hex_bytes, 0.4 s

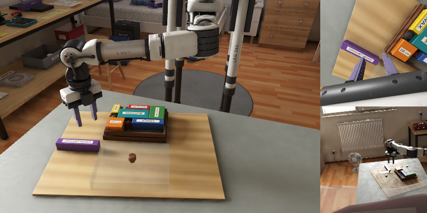R -234 506 676, 1 100 -1, 76 0 65, 43. Base. Camera 613, 0 56 83, 100 -1 0

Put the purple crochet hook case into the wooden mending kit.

8916808517ED8074769C1800800800
